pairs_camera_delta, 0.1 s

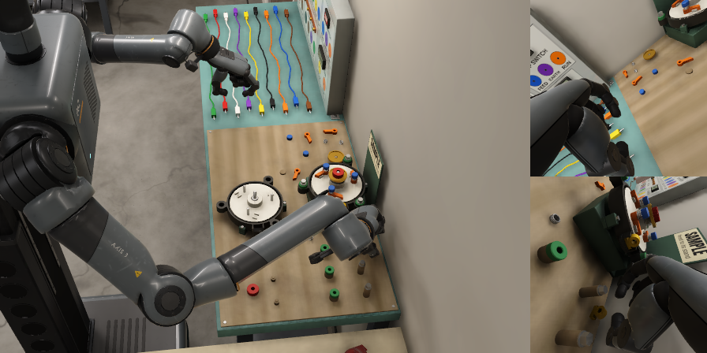R 237 141 1371, 50 53 68, 0 -79 61, 10, tips 17 28 107, 26 65 109, 6 44 75, -13 40 67. L -76 -208 1585, 0 68 74, -99 8 -8, 21, tips 17 -21 108, 26 -72 109, 6 -44 75, -13 -40 66. Base. Camera 1148, 1 -67 -74

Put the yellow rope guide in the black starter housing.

R: position x=+0 y=+0 z=+0 grip=+1 thumb thumb_x=+0 thumb_y=+0 thumb_z=+0 index index_x=+0 index_y=+0 index_z=+0 middle middle_x=+0 middle_y=+0 middle_z=+0 ring ring_x=+0 ring_y=+0 ring_z=+0 | L: position x=+0 y=+0 z=+0 rotation rx=+0.5 ry=+0.0 rz=+0.0 thumb thumb_x=+0 thumb_y=+0 thumb_z=+0 index index_x=+0 index_y=+0 index_z=+0 middle middle_x=+0 middle_y=+0 middle_z=-1 ring ring_x=+0 ring_y=+0 ring_z=+0 | base forward=+0 left=+0 turn_left=+0.0
